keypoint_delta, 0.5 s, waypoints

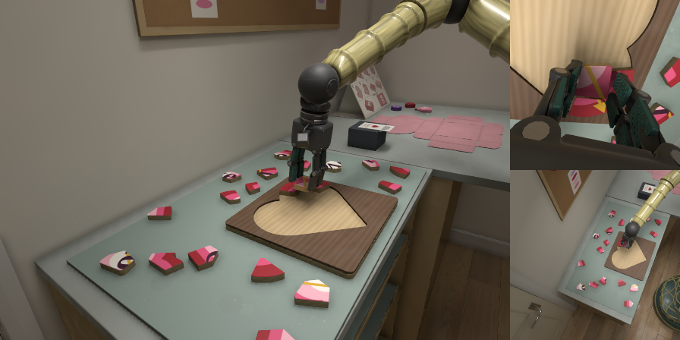R 114 335 713, -8 99 8, -73 -11 67, 45. Camera 417, -2 40 92, 100 4 0

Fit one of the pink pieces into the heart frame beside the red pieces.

R512508517488500505509501499
